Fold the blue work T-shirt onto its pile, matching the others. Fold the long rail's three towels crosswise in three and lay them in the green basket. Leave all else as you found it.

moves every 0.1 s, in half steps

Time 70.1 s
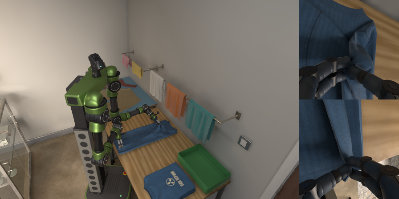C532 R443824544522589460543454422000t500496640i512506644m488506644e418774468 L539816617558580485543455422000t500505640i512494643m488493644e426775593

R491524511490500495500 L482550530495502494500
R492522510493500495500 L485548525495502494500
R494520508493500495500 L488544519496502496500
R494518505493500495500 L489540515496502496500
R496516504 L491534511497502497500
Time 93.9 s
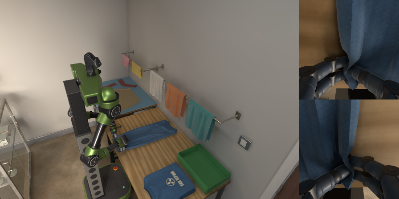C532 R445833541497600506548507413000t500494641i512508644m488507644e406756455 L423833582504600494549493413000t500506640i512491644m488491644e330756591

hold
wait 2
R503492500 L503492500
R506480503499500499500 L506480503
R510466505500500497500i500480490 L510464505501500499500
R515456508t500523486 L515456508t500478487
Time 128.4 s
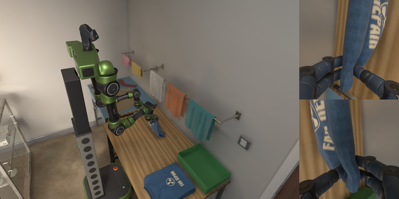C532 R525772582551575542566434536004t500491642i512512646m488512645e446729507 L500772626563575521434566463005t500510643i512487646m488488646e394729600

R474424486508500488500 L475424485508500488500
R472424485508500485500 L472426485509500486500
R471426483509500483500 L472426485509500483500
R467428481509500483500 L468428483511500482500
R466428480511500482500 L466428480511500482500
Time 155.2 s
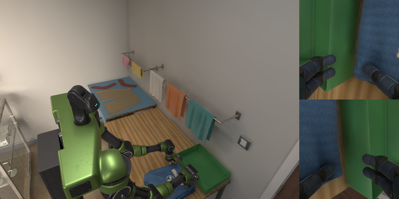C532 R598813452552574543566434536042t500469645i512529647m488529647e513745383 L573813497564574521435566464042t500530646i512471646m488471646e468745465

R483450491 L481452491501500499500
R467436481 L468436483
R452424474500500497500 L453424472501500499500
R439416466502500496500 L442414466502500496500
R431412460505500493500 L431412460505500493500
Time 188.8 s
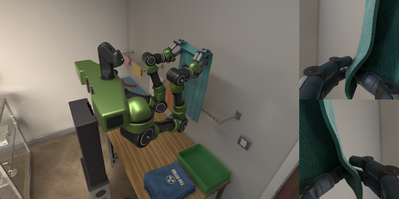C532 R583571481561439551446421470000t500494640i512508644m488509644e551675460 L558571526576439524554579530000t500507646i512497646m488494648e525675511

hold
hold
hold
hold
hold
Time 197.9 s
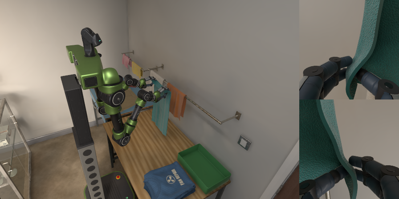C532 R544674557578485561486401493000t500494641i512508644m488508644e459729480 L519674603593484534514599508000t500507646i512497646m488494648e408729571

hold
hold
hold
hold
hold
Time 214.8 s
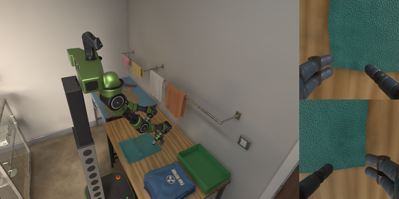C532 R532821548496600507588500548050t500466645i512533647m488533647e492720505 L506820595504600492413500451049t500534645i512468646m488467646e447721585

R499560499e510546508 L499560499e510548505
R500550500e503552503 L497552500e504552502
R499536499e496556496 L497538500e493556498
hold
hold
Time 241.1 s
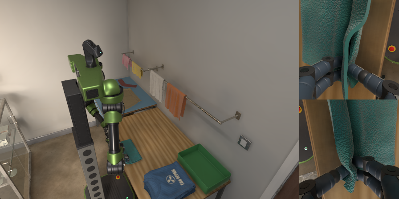C532 R461830509544583534573445540000t500494641i512510645m488510645e458732423 L435830556552584519427554459001t500506641i512487645m488488645e361732601

R508478506 L508478506
R512468508501500499500 L512470508500500497500t500476485i500524488m500523489
R517462509 L517462509500500497500
R518456511500498497500 L519458509502500496500
R521454511502500496500 L521454511m500523488
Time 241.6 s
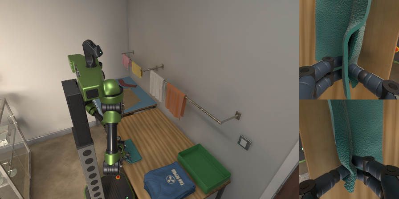C532 R464823511544583535573444540000t500494641i512510645m488510645e454731421 L438823557553582519428556460001t500506641i512487645m488488645e357731599

R522454512502500496500 L522454512503500497500
R522456512502500496500 L522454512503500497500
R523456514 L523454514
R523456514 L523456514502500496500
R522456512502500496500 L522458512
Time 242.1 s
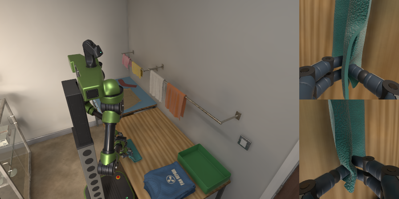C532 R468814514546582535572443540000t500494641i512510645m488510645e447731420 L443814560555581520429558460001t500506641i512487645m488488645e353730593

R521462511 L519462512
R517468509 L517468509501500499500
R513478505 L512478508
L508488503501500499500
hold
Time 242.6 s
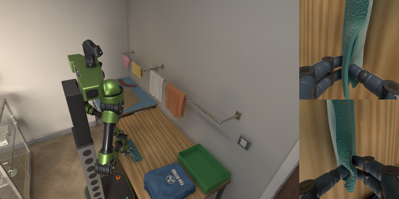C532 R471808515547581536571441539000t500494641i512510645m488510645e443730420 L446808562556581521429559461001t500506641i512487645m488488645e351730589

R501498501 L500498500
hold
hold
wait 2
R503486503501500499500 L504488502501500499500
R508474506503500497500 L510474505502500496500
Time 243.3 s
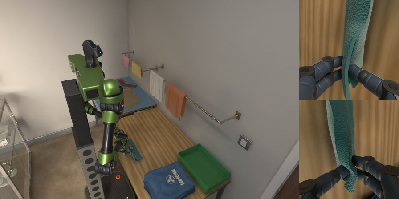C532 R472807515547580536570441539000t500494641i512510645m488510645e443730420 L446807562556580521430560461001t500506641i512487645m488488645e351730590

R515458508503500494500 L515458508503500494500
R521450508505500493500 L521450511505500493500
R529440508505500490500 L529440511506500492500
R538434512506500489500 L538434512506500489500
R546428512508500488500 L546426512506500489500
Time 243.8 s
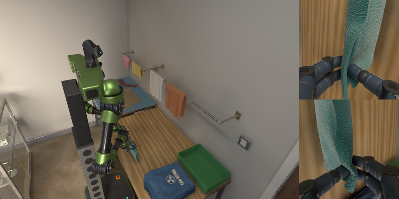C532 R477795517552576539567436537000t500494641i512510645m488510645e439730420 L452796564561576524433565463001t500506641i512487646m488488645e350730588

R553422514508500488500 L553420514508500488500
R560418513506500486500 L559418514508500488500
R564418514506500486500 L563420516508500488500
R569422513508502485500 L567422515508500488500
R572426510508502485500 L570424512509500486500
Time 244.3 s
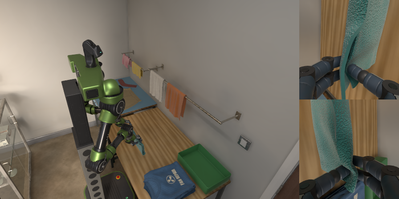C532 R490779520559569543560428533000t500494641i512510645m488510645e429731425 L465779567567569527439572466001t500506641i512487646m488488645e355734582

R575428508508500488500 L575428511509500486500
R577430508508500488500 L577430508508500488500
R580434505506500486500 L579434507508500488500
R583436505506502486500 L580436505508500488500
R585440504506502486500 L583440505508500488500
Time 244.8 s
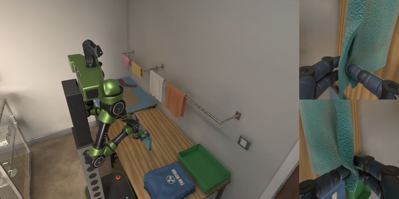C532 R507764522565561546553421529000t500494641i512510645m488510645e422735439 L482764568573561531446579471001t500505641i512487646m488488645e369741576

R586440505506500486500 L588442504506500486500
R588444504506500486500 L589444506506500486500
R590448504508500488500 L589446506508500488500
R590450504506500489500 L590450507506500489500
R592454506505500490500 L592452506506500492500i500525487
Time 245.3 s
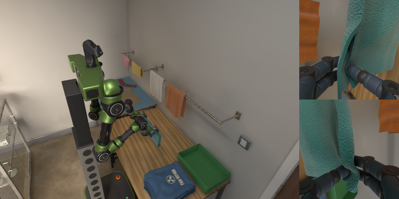C532 R526753523569553549546415526000t500494641i512510645m488510645e428742456 L501753569578553533454585474001t500505641i512487646m488488645e388746571

R586458505503500492500 L586458505505500493500
R580464505505502493500 L580462505505500493500
R572470505503502494500 L572470505503500494500
R562474503503500494500 L562476503503500494500
R554480503503500494500 L551482502503500494500
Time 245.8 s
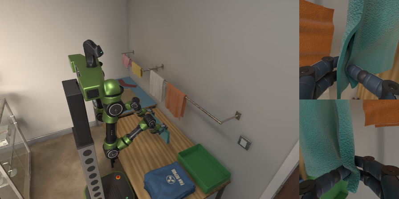C532 R543746524572548550543413523000t500494641i512510645m488510645e442746467 L518746570580549535457587476001t500505641i512487646m488488646e405746568

R542486502 L542486502503500494500
R527492500502500496500 L525492501
hold
hold
hold
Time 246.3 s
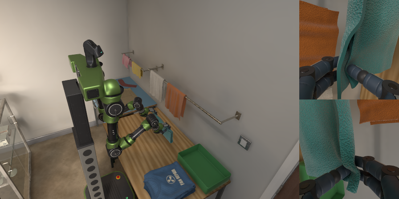C532 R548745524573547551541412523000t500494641i512510645m488510645e446746469 L522745570581547535459588477001t500505641i512487646m488488646e410746567

R497498500 L497498500
hold
hold
hold
hold
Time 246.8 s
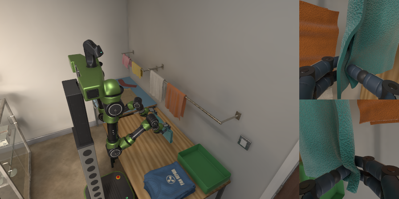C532 R548745524573547551541412523000t500494641i512510645m488510645e446746469 L522745570581547535459588477001t500505641i512487646m488488646e410746567

hold
B500499500
B502493500
L497498500 B505483500
B509472501
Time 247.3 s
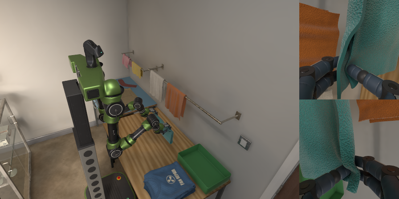C532 R550744521573546550541411523000t500494641i512510645m488510645e449746467 L524745568581547535459588477001t500505641i512487646m488488646e413746564

B513461502
B516452502
B517446501
L500500497500500500500 B518442501
B519441502
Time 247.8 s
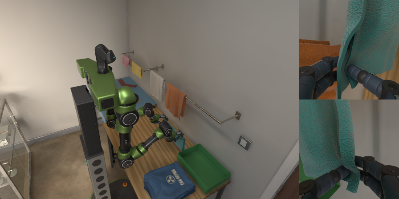C532 R573745501572547551541412523000t500494641i512510645m488510645e469746448 L547745547581547536459588477001t500505641i512487646m488488646e433746545

R494496500500500500500 B519444502
L496498501 B517448502
B514454501
B512463501
R493496504 B509473501
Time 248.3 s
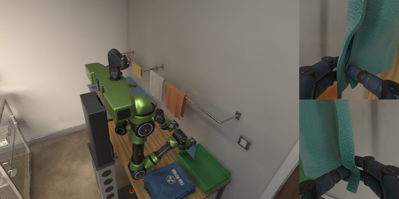C532 R593745483572547551541412523000t500494641i512510645m488510645e490746429 L567745529580547536459588477001t500505641i512487646m488488646e453746526

B505484501
hold
hold
B500500500
B501498500
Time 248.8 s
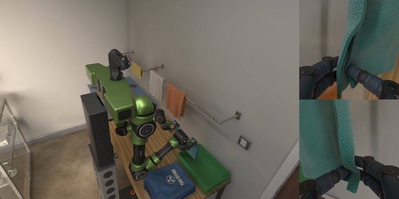C532 R593744483572547551541412523000t500494641i512510645m488510645e493746426 L567745529581547536459588476001t500505641i512487646m488488646e455746523

B501496500
B502495500
B502494500
B502494500
B502493500
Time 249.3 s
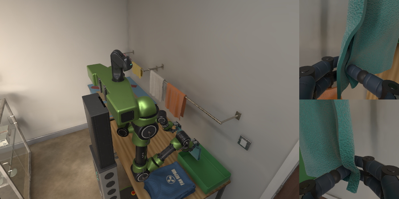C532 R597745480572547551541412523000t500494641i512510645m488510645e495746424 L570745526581547536459588477001t500505641i512487646m488488646e458746521

B502493500
B502493500
B503492500
B503491500
B503490501
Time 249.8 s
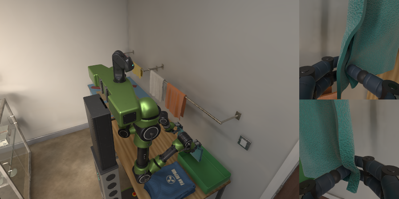C532 R600745477572547551541412523000t500494641i512510645m488510645e499746421 L573745523581547536459588477001t500505641i512487646m488488646e461746518

B503490501
B503490500
B503490500
B503490500
B504490500
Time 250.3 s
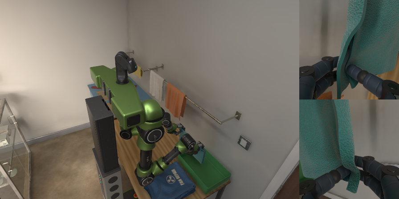C532 R604745473572547552541412523000t500494641i512510645m488510645e503746417 L577745519581547536459588477001t500505641i512487646m488488646e465746514

B504490500
B503490501
B503490501
R496498498 B503491500
B503491500
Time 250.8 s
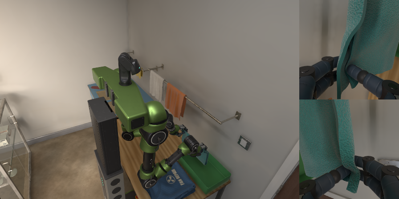C532 R608745469572547552541412523000t500494641i512510645m488510645e507746414 L582745515580547536459588477001t500505641i512487646m488488646e469746511

B503491500
B503491500
B502492500
B502493501
B502494501
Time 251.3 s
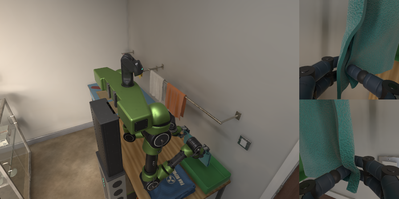C532 R612745466572547552541412523000t500494641i512510645m488510645e511746410 L585745512580547536459588476001t500505641i512487646m488488646e473746507

B502494500
B502495500
B501496500
B501497500
B501497500
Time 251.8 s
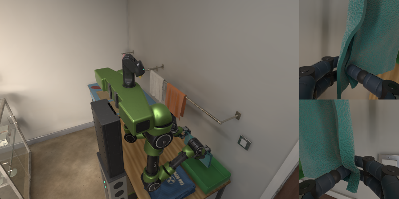C532 R614745465572547552541412523000t500494641i512510645m488510645e513746409 L587745511580547536459588476001t500505641i512487646m488488646e475746506

hold
hold
hold
hold
hold
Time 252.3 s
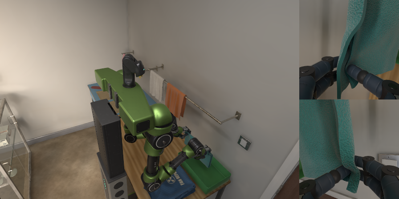C532 R614745465572547552541412523000t500494641i512510645m488510645e513746408 L587745511580547536459588476001t500505641i512487646m488488646e475746505

hold
hold
hold
hold
hold
hold
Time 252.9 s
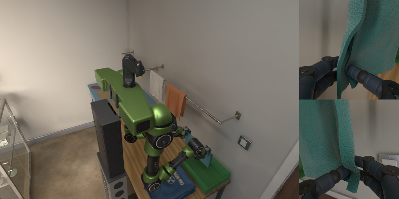C532 R614745465572547552541412523000t500494641i512510645m488510645e513746408 L587745511580547536459588476001t500505641i512487646m488488646e475746505

hold
hold
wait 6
R497504500 L497504500
R497516500e500518500 L497516500e500518500
R497534500e501536501 L497534500e500536500
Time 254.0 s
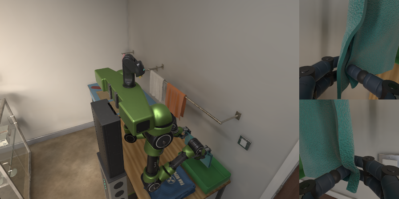C532 R614746465572547552541412523000t500494641i512510645m488510645e513747408 L587746511580547536459588476001t500505641i512487646m488488646e475746505

R497552500e500550500 L497552500e500550500
R497560500e496554498 L497560500e497554500
R497560500e496554498 L497562500e496554501
R497558500e499554499 L497558500e497554500
R497554500e500554500 L497554500e500554500
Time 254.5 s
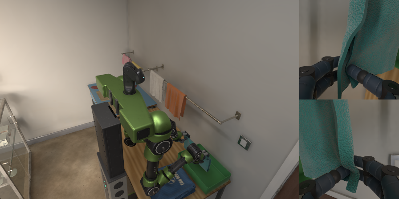C532 R614758465572547552541412523000t500494641i512510645m488510645e512758408 L587758511580547536459588476001t500505641i512487646m488488646e474757505

R499552499e501554501 L497552500e500554500
R499550499e501554501 L497552500e500554500
R499548499e504554502 L497548500e503554500
R497538500e508554503 L497538500e507552499
R497522500e508538503 L497522500e507536499
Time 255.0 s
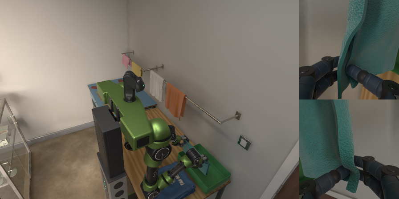C532 R614769465572547552541412523000t500494641i512510645m488510645e512769408 L587769511580547536459588476001t500505641i512487646m488488646e474769505

hold
hold
hold
hold
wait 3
R500506497499500501500 L501506499499500501500
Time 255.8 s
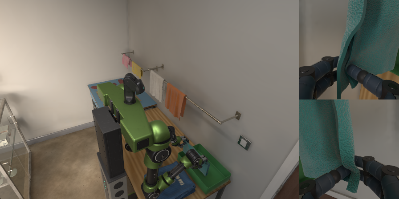C532 R614770465572547552541412523000t500494641i512510645m488510645e513771408 L587770511580547536459588476001t500505641i512487646m488488646e475771505

R503512494 L506512495
R506520489498502504500 L509520492498500504500
R508526488497502506500 L512526489497502506500
R509532486495502507500 L512532489495502507500
R510538488495502507500 L512538489495502507500
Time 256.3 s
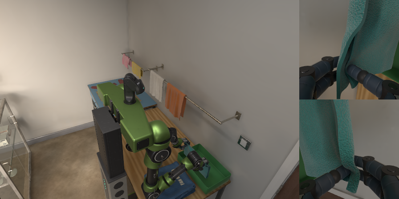C532 R615775463570551550544414525000t500494641i512510645m488510645e513771409 L590775509579551535456586475001t500505641i512487646m488488646e477771505

R510544488494502508500 L512544489497502508500
R510548488494502508500 L513550491495502510500
R510554491492502510500 L512554492494502511500
R509558492492500512500 L510558493492500512500
R507560496491500514500 L507560496491500514500
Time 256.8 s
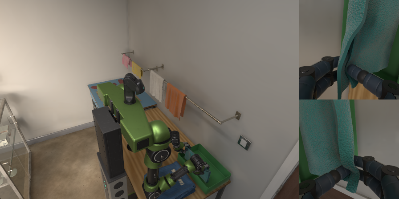C532 R618786460567557547550418528000t500494641i512510645m488510645e515772409 L592785507575557532450582472001t500505641i512487646m488488645e479770505

R506560497492500515500 L506560497491500514500
R507560499492500515500 L507560499491502514500
R510560502491500517500 L510560502492502515500
R520554507491500517500 L518554508491500517500
R529548514491500517500 L528548515489500518500
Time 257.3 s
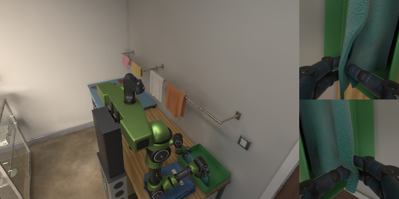C532 R620799460560567543559426532000t500494641i512510645m488510645e520772411 L595799507569567528441574468001t500505641i512487646m488488645e483770505

R537540520491500517500 L537542520489500518500
R543536526489500515500 L543536526491500517500
R544532528491500514500 L544534528492500515500
R544534528491500514500 L544534528492500512500
R543534526491500514500 L543534526492500512500
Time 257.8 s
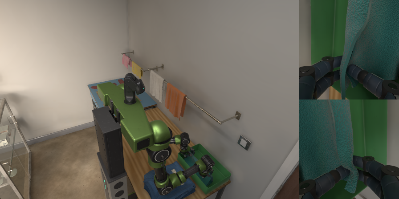C532 R630808466551577538568436537000t500494641i512510645m488510645e534770417 L604808512559577523433564463001t500506641i512487646m488488645e496766506

R541536525492500512500 L543536526492500512500
R541536525492500512500 L543536526492500512500
R541538525494500511500 L541536527492500512500
R541536525494500511500 L538536524494500511500
R537536523495500510500 L537536523495500510500
